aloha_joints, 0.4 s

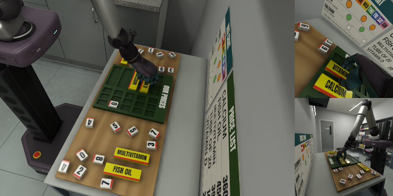R joints -15 47 -9 112 0 -16 12, 552 69 42, 0 0 -100, 100 0 0, 31, tips 14 24 124, 23 70 125, 6 70 125, -10 43 56, -22 42 51. Torso joints 781. Base. Camera 642 -515 682, -8 61 -79, 97 22 7
[-0.269, 0.822, -0.158, 1.960, -0.002, -0.277, 0.202, 0.32, 0.014, 0.024, 0.124, 0.023, 0.070, 0.125, 0.006, 0.070, 0.125, -0.010, 0.043, 0.056, -0.022, 0.042, 0.051, 0.781, 0.000, 0.000, 0.000]

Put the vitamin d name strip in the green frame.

[-0.271, 0.817, -0.158, 1.959, -0.002, -0.270, 0.201, 0.19, 0.014, 0.023, 0.124, 0.023, 0.071, 0.125, 0.006, 0.071, 0.125, -0.011, 0.043, 0.056, -0.021, 0.041, 0.051, 0.781, 0.000, 0.000, 0.000]
